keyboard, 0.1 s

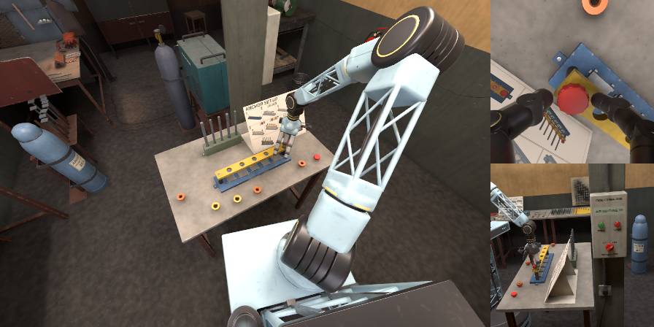R 240 790 718, 0 100 0, -40 0 -91, 47, tips 0 -36 176, 30 124 157, 0 34 178, -30 124 157. Camera 929, 0 82 58, 100 0 0

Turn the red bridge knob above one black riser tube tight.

> f1 x4 thumb 0 3 0 middle 0 -3 0
